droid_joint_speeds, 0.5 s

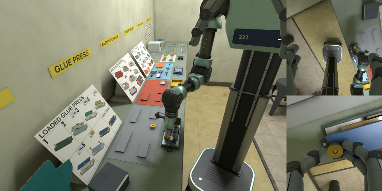R joints 3 0 93 0 -96 168, 435 -239 63, 0 0 -100, -98 -20 0, 32, tips 0 -25 146, 12 23 147, -12 25 147. L joints 105 -23 11 6 -115 115, 623 -15 590, 0 0 -100, 0 -100 0, 126, tips 0 75 145, 12 -74 147, -12 -74 147. Torso joints 870. Base. Camera 953 44 663, -65 -56 -51, -63 78 -5

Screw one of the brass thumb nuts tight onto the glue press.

[-0.01, -0.01, 0.01, -0.02, 0.00, -2.06, 0.73, 0.000, -0.001, -0.002, 0.000, 0.004, -0.002, 0.000, 0.001, -0.002, 0.00, 0.00, 0.00, 0.00, 0.00, 0.00, 0.00, 0.000, 0.000, 0.000, 0.000, 0.000, 0.000, 0.000, 0.000, 0.000, 0.000, 0.000, 0.000, 0.000]
